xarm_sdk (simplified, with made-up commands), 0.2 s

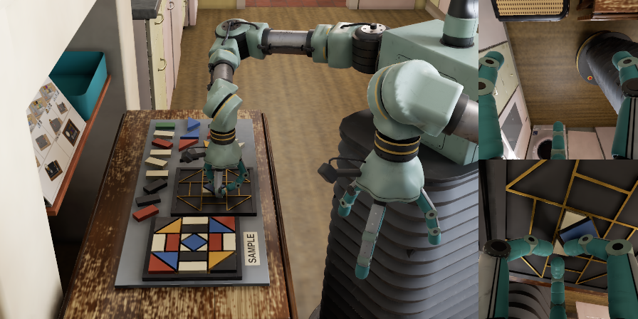R 415 -295 779, 0 0 -100, -69 -72 0, 16, tips 0 -16 133, 15 8 133, -14 7 132. L 466 275 1052, 0 0 -100, 0 -100 0, 142, tips 0 82 147, 71 -41 147, -71 -41 147. Base. Camera 1002 745 1600, -44 -73 -52, -86 51 1
right.set_servo_cartesian([414.8, -295.3, 778.9, -179.9, 0.1, -43.5])
right.set_gripper_position(96)
right.move_thumb(0.0, -16.2, 132.5)
right.move_index(14.6, 8.1, 133.1)
right.move_middle(-13.5, 6.9, 132.2)
left.set_servo_cartesian([466.0, 275.3, 1052.1, 180.0, 0.1, 0.0])
left.set_gripper_position(850)
left.move_thumb(0.0, 82.0, 146.6)
left.move_index(71.1, -41.0, 146.5)
left.move_middle(-71.1, -41.0, 146.5)
base.move(0.0, 0.0, 0.0)

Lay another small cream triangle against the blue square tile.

right.set_servo_cartesian([414.3, -296.0, 781.6, -179.9, 0.2, -43.5])
right.set_gripper_position(99)
right.move_thumb(0.0, -15.9, 132.5)
right.move_index(14.7, 8.0, 133.3)
right.move_middle(-13.3, 6.9, 132.1)
left.set_servo_cartesian([465.9, 275.4, 1052.1, 180.0, 0.1, 0.0])
